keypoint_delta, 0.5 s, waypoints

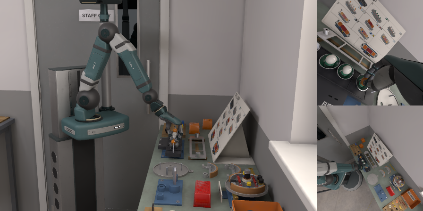R 79 555 1652, 1 100 0, 98 -1 -22, 5, tips 16 38 124, 24 57 126, 6 58 126. Base. Camera 627, 0 23 97, 100 -1 0

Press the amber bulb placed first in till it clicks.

R502492503458499510536500493t498471499i502525498m501524499 B500500500
